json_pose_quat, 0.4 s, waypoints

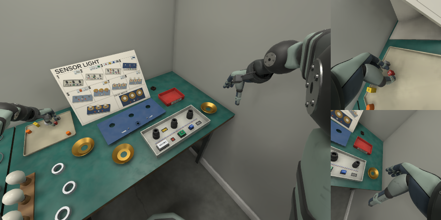R 503 -272 259, 0 0 -100, 100 0 0, 81, tips 13 -10 103, 18 89 104, 3 90 105, -11 90 102. L 611 558 23, 0 0 -100, -98 -17 0, 13, tips 13 -22 104, 12 -57 105, 5 -37 62, -8 -34 55. Base. Head -3 45. Camera 135 -3 558, 70 -4 -71, -6 -100 0
{"right": {"position": [0.503, -0.272, 0.259], "rotation": [0.000, -0.707, -0.707, 0.001], "gripper": 0.081, "thumb": [0.013, -0.010, 0.103], "index": [0.018, 0.089, 0.104], "middle": [0.003, 0.090, 0.105], "ring": [-0.011, 0.090, 0.102]}, "left": {"position": [0.611, 0.558, 0.023], "rotation": [0.001, -0.766, 0.643, -0.001], "gripper": 0.013, "thumb": [0.013, -0.022, 0.104], "index": [0.012, -0.057, 0.105], "middle": [0.005, -0.037, 0.062], "ring": [-0.008, -0.034, 0.055]}, "base": [0.000, 0.000, 0.000], "head": [-0.060, 0.788]}

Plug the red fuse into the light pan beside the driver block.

{"right": {"rotation": [0.001, -0.707, -0.707, 0.000]}, "left": {"position": [0.611, 0.559, 0.023], "gripper": 0.003, "thumb": [0.013, -0.029, 0.105], "index": [0.014, -0.050, 0.105], "middle": [0.005, -0.037, 0.063], "ring": [-0.008, -0.034, 0.056]}}
